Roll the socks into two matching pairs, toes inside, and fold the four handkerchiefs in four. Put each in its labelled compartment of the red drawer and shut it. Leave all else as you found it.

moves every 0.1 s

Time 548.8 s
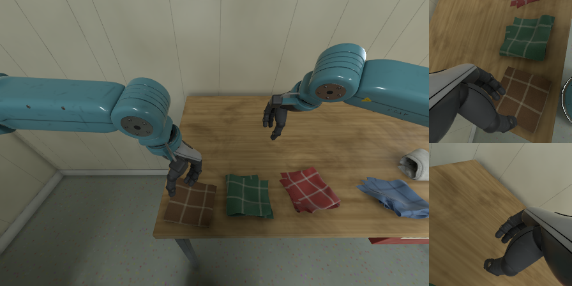C545 R539574341494600496497504600044t515517624i521576625m504577625e607534283 L476586303477592468446460426044t515482624i521424625m504424626e401528294 E500545

R488499508501501498500 L492489544510489494500
R489499507501501498500 L490489546511489493500
R489500507501501499500 L487490546511488494500
R490500507501501499500 L485490544511486495500
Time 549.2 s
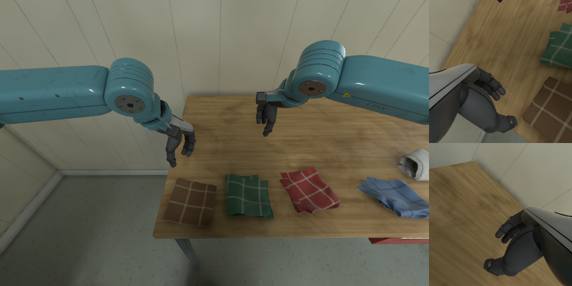C545 R534574344497600498499502600044t515517624i521576625m504577625e601533287 L473581323490597479457477413044t515482624i521424625m504424626e396529291 E500545

R490499507501501498500 L483491542510485496500e493498495
R490499507 L481492539509485498500
R490499506501500499500 L478492536509486498500
R492500506501500499500 L477494532509487498500
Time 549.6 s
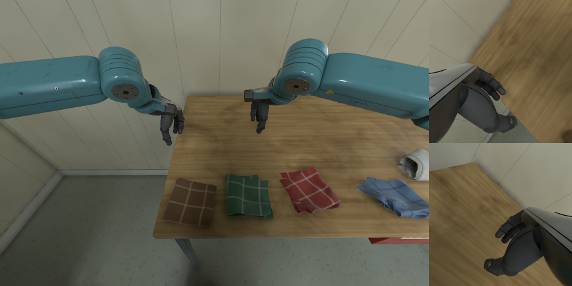C545 R530574347499600499500501600044t515517624i521576625m504577625e596533291 L465578340498600491476491403044t515482624i521424625m504424626e394529289 E500545

R493499505501501499500 L478495526508488498500
R494499505501501499500 L481496521506490499500
R496499503 L488497512504494499500
L496499504
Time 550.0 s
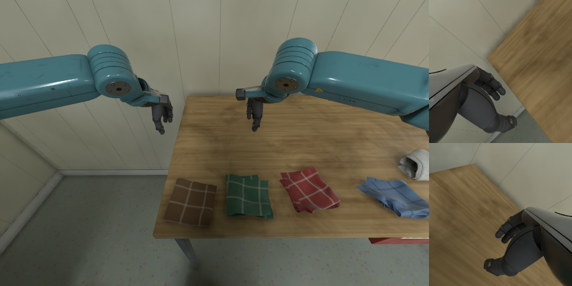C545 R528573349500600500501500600044t515517624i521576625m504577625e593532292 L458576350501600500490500401044t515482624i521424625m504424626e391530288 E500545

hold
hold
B500498500
B498492500
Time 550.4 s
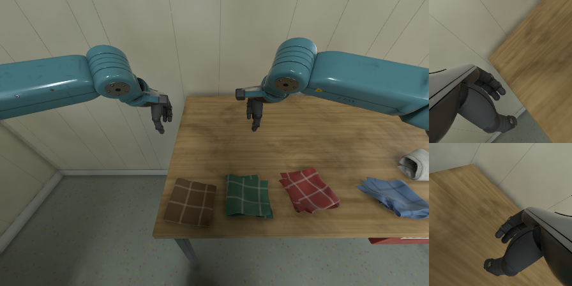C545 R528573349500600500501500600044t515517624i521576625m504577625e593532292 L458576350501600500490500400044t515482624i521424625m504424626e391530288 E500545

L501500500 B496484500
B494476500
B492468499
B491460499
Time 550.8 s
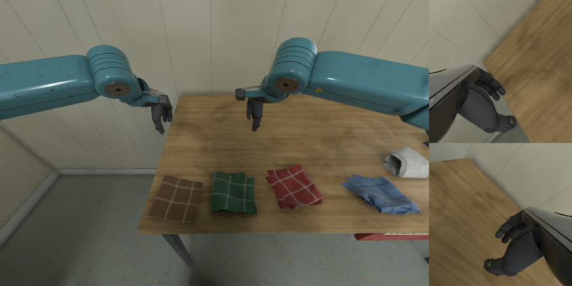C545 R528573349500600500501500600044t515517624i521576625m504577625e591532293 L458576350501600500490500401044t515482624i521424625m504424626e389530288 E500545

B489454500
B488449500
B486444499
B485440499
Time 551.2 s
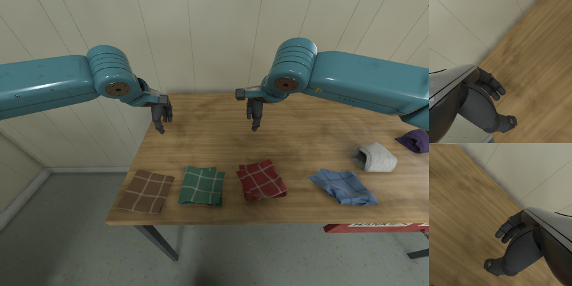C545 R528573349500600500501500600044t515517624i521576625m504577625e590532293 L458576350501600500490500401044t515482624i521424625m504424626e388530289 E500545

B485437500
B485435500
B484434499
B484434499
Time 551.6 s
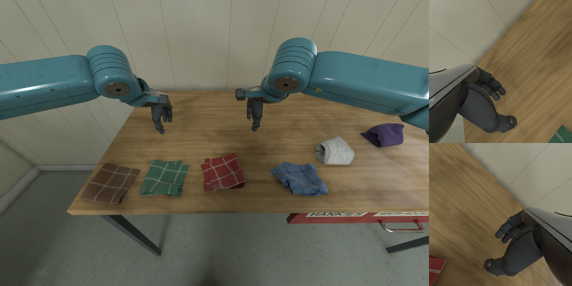C545 R527573349500600500501500600044t515517624i521576625m504577625e590532293 L458576350501600500490500401044t515482624i521424625m504424626e387530289 E500545

B485436499
B485438499
B486441500
B487446500
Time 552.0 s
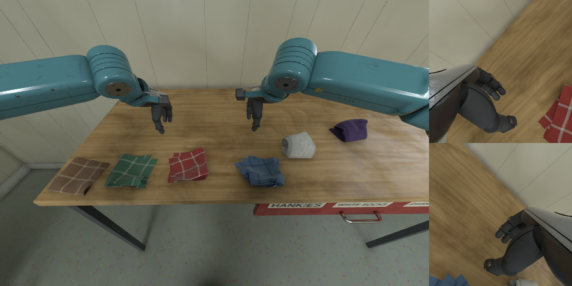C545 R527573349500600500501500600044t515517624i521576625m504577625e590532293 L458576350501600500490500401044t515482624i521424625m504424626e388530289 E500545

B488451499
B490457499
B492464500
B493471500
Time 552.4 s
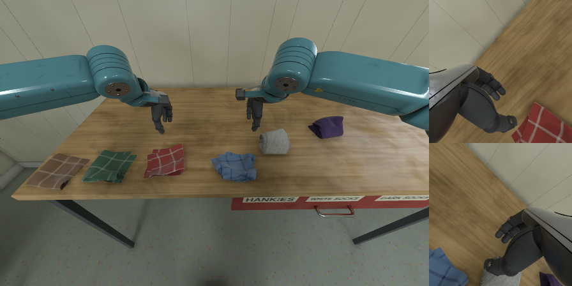C545 R527573349500600500501500600044t515517624i521576625m504577625e591532293 L458576350501600500490500401044t515482624i521424625m504424626e389530288 E500545

B495479500
B497487500
hold
hold
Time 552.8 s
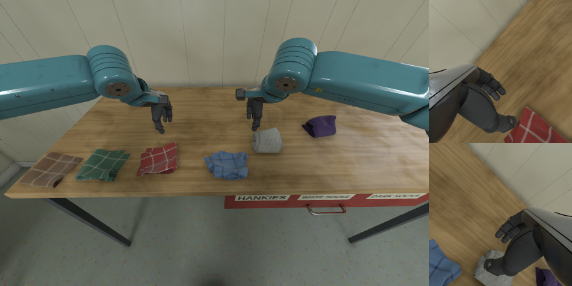C545 R527573349500600500501500600044t515517624i521576625m504577625e593532292 L458576350501600500490500401044t515482624i521424625m504424626e391530288 E500545

hold
hold
hold
hold
hold
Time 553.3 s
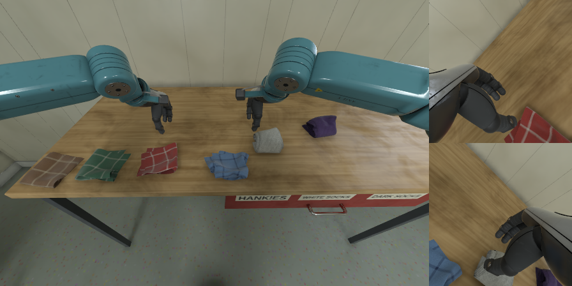C545 R527573349500600500501500600044t515517624i521576625m504577625e593532292 L458576350501600500490500401044t515482624i521424625m504424626e391530288 E500545

R508498500500499500500 L504500499500504500500
R516497500500498500500 L507500498500509500500
R522496501500497500500 L510501497500512500500
R524495501500496500500 L511502496500512500500
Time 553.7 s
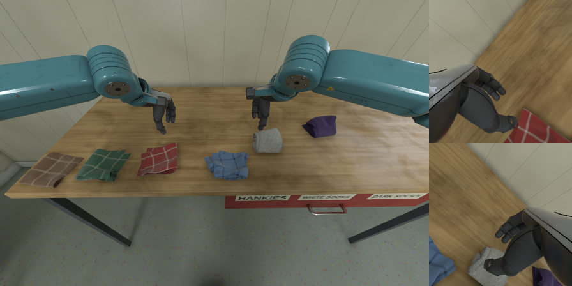C545 R533572350500600500498500600044t515517624i521576625m504577625e598532290 L460576349501600500479500402044t515482624i521424625m504424626e391530288 E500545

R526494501500496500500 L512503496500513500500
R528494500500496500500 L513503496500515500500
R529495500500496500500 L514503496500516500500
R530495501500496500500 L516504496500516500500
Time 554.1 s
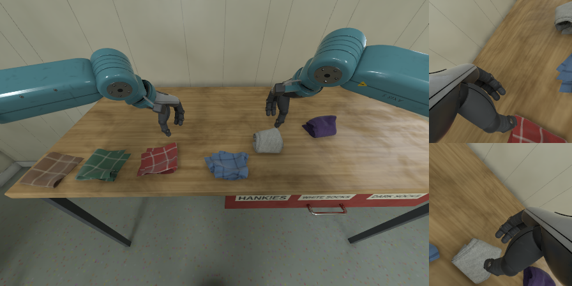C545 R545570350500600500492500600044t515517624i521576625m504577625e606533283 L466577347500600500459500409044t515482624i521424625m504424626e392532289 E500545

R530494501500496500500 L517505495500516500500
R529494501500496500500 L518506495500517500500e505502504
R527495501500496500500 L518507495500517500500
R526495501500497500500 L519507495500518500500t500499500m500501500
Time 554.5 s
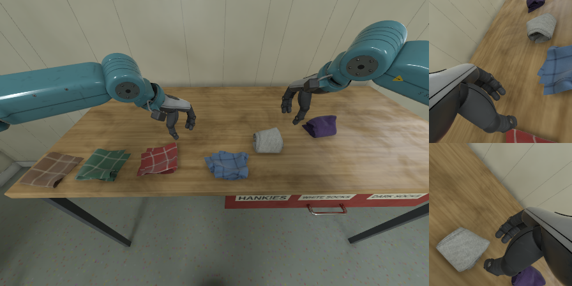C545 R557567350500600500486500599044t515517624i521576625m504577625e613533276 L473580345500600500438500422044t515482624i521424625m504424626e394533291 E500545

R523495500500497500500 L520508494500518500500
R519496500 L521508494500518499500
R511498501500499500500 L522508494500518499500
L523509494500518500500
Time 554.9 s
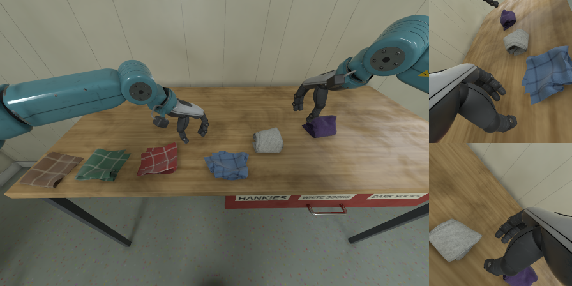C545 R565566350500600500483500599044t515517624i521576625m504577625e617534272 L482583343500600500419500441042t515482625i521424625m504425626e399537294 E500545

R500500500 L526509493500518500500
L528509493500517500500e521506510
L529510493500517500500e523506510
L528512493500516499500e523509509
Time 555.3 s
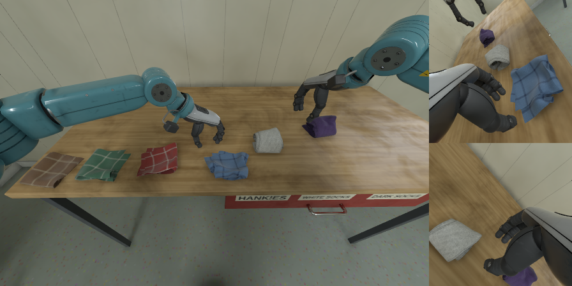C545 R565566350500600500483500599044t515517624i521576625m504577625e617534272 L494587340500600500407500464042t515482625i521424625m504425626e408540298 E500545

L525513494500515499500
L521513495501515500500i500501500
L515515496501514500500
L510517497500512499500
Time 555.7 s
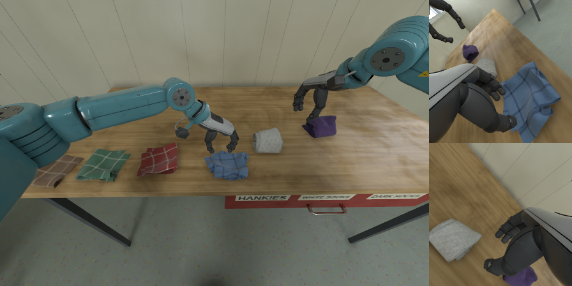C545 R565566350500600500483500599044t515517624i521576625m504577625e617534272 L503593337500600500401500486042t515482624i521425625m504425626e417545301 E500545

L505520499500509500500
L502522499500505500500
L500516500
L499508500
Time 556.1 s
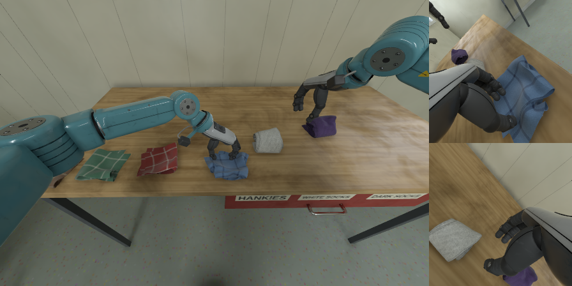C545 R565566350500600500483500599044t515517624i521576625m504577625e617534272 L504601337501600500400501495042t515482624i521425625m504425626e419551301 E500545

L500503500
L500502500
L500503500
hold
